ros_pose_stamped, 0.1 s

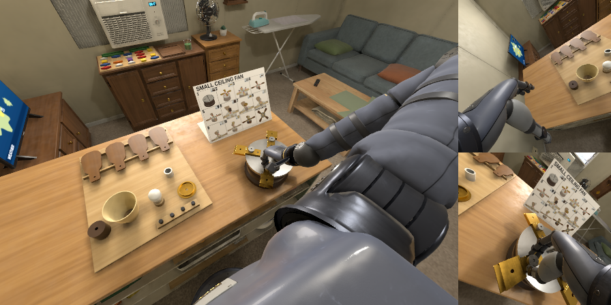R 315 -425 137, 1 1 -100, 97 -24 1, 19, tips 14 28 124, 23 61 125, 5 62 125, -10 43 56, -22 42 51. L 380 332 432, 0 0 -100, -100 0 0, 96, tips 15 12 123, 21 -106 124, 4 -106 125, -13 -107 122, -28 -104 102. Base. Head -40 50. Camera 109 -48 714, 49 -41 -77, -64 -77 0
right_pose: {position: {x: 0.3150, y: -0.4245, z: 0.1369}, orientation: {x: 0.787, y: 0.617, z: 0.008, w: 0.001}}
right_gripper: {position: 0.0189}
right_thumb: {thumb_x: 0.0144, thumb_y: 0.0275, thumb_z: 0.1238}
right_index: {index_x: 0.0232, index_y: 0.0606, index_z: 0.1250}
right_middle: {middle_x: 0.0055, middle_y: 0.0621, middle_z: 0.1252}
right_ring: {ring_x: -0.0102, ring_y: 0.0430, ring_z: 0.0559}
right_little: {little_x: -0.0220, little_y: 0.0415, little_z: 0.0510}
left_pose: {position: {x: 0.3798, y: 0.3320, z: 0.4320}, orientation: {x: -0.707, y: 0.707, z: 0.000, w: 0.000}}
left_gripper: {position: 0.0960}
left_thumb: {thumb_x: 0.0150, thumb_y: 0.0120, thumb_z: 0.1231}
left_index: {index_x: 0.0211, index_y: -0.1057, index_z: 0.1242}
left_middle: {middle_x: 0.0040, middle_y: -0.1062, middle_z: 0.1253}
left_ring: {ring_x: -0.0125, ring_y: -0.1069, ring_z: 0.1215}
left_little: {little_x: -0.0281, little_y: -0.1044, little_z: 0.1022}
base: {forward: 0.0000, left: 0.0000, turn_left: 0.000}
head: {pan: -0.695, tilt: 0.880}

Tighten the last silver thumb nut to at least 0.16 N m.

right_pose: {position: {x: 0.3151, y: -0.4261, z: 0.1369}, orientation: {x: 0.909, y: 0.416, z: 0.003, w: 0.004}}
right_gripper: {position: 0.0040}
right_thumb: {thumb_x: 0.0167, thumb_y: 0.0457, thumb_z: 0.1181}
right_index: {index_x: 0.0221, index_y: 0.0552, index_z: 0.1227}
right_middle: {middle_x: 0.0053, middle_y: 0.0516, middle_z: 0.1206}
right_ring: {ring_x: -0.0107, ring_y: 0.0425, ring_z: 0.0557}
right_little: {little_x: -0.0215, little_y: 0.0413, little_z: 0.0515}
left_pose: {position: {x: 0.3799, y: 0.3315, z: 0.4319}, orientation: {x: -0.707, y: 0.707, z: 0.000, w: 0.000}}
head: {pan: -0.694, tilt: 0.880}
